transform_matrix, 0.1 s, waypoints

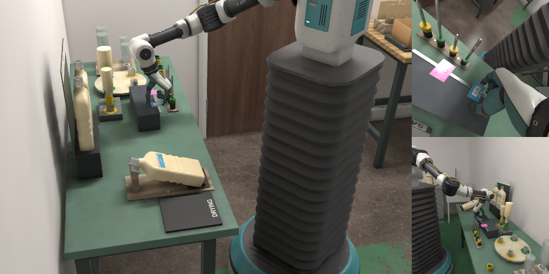R 285 -537 90, 25 -16 -96, -80 52 -30, 27, tips 15 18 124, 15 76 125, 6 44 74, -10 40 66, -21 39 60. Base. Camera 1414 731 987, -63 -56 -53, -67 74 1
matrix: -0.543 -0.802 0.249 0.285 -0.840 0.520 -0.159 -0.537 -0.002 -0.295 -0.955 0.090; gripper: 0.027; thumb: 0.015 0.018 0.124; index: 0.015 0.076 0.125; middle: 0.006 0.044 0.074; ring: -0.010 0.040 0.066; little: -0.021 0.039 0.060
base: 0.000 0.000 0.000

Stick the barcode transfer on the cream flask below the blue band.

matrix: -0.546 -0.800 0.248 0.282 -0.838 0.521 -0.164 -0.536 0.002 -0.297 -0.955 0.091; gripper: 0.022; thumb: 0.015 0.021 0.124; index: 0.015 0.071 0.125; little: -0.022 0.039 0.060
